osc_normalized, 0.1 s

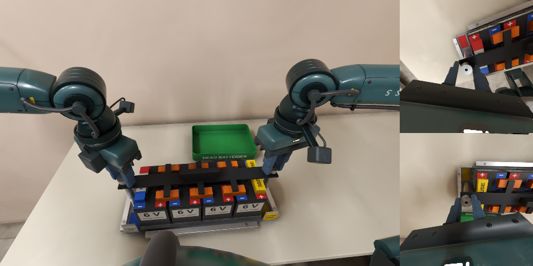R 337 -229 146, -1 1 -100, -16 99 1, 23. L 368 114 146, 0 0 -100, -60 -80 0, 33. Base. Head -10 42. Camera 111 -15 485, 73 -13 -67, -17 -98 0

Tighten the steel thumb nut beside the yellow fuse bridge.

[0.000, 0.000, 0.000, -0.001, 0.002, -0.341, 1.00, 0.001, -0.002, 0.002, 0.001, 0.000, 0.341, 0.40, 0.000, 0.000, 0.000, 0.000, 0.000]
